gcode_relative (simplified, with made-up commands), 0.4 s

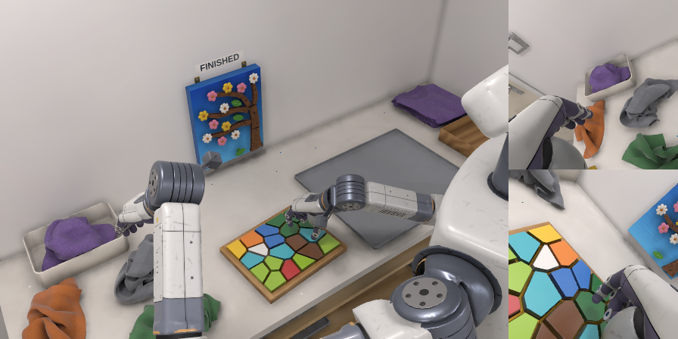R 499 -121 68, 10 0 -100, 99 3 10, 38, tips 15 10 124, 14 83 125, 7 44 74, -10 40 66, -21 39 59. L 564 284 358, 0 0 -100, -100 0 0, 96, tips 15 12 123, 21 -106 124, 4 -106 125, -12 -107 122, -28 -104 102. Base. Camera 13 650 1028, 49 -59 -63, -79 -61 -5

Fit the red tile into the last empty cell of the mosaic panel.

T1 G91 G1 X17.9 Y-51.6 Z0.2 A0.2 B1.6 C16.0 S38.9
